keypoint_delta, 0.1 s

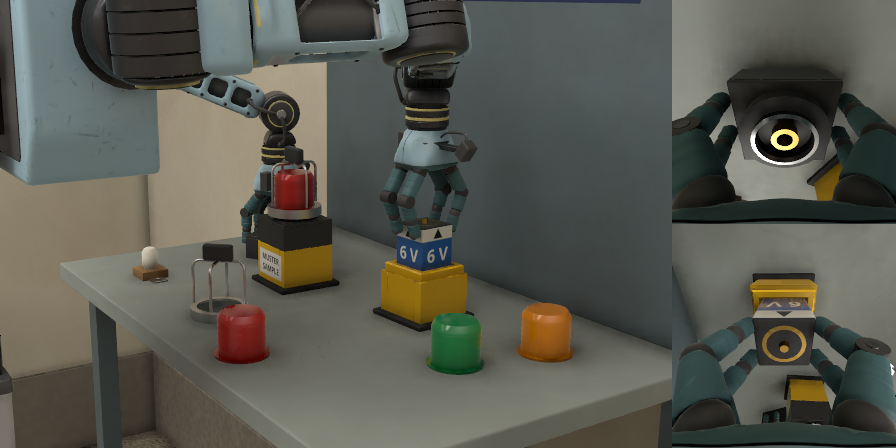R 123 317 1341, 0 100 0, -80 0 -60, 49, tips 19 -32 131, 19 33 131, -19 33 131, -19 -33 131. L -97 422 1670, 0 100 0, 87 0 -50, 98, tips 19 57 131, 19 -57 131, -19 -57 131, -19 58 131. Base. Camera 453, 0 23 97, 100 0 0

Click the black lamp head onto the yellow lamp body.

R500529500488501491512501508t500528491i500457481m500458481r500542482 L499500500505501498497501502t500500500i500499500m500499500r500499500 B500500500
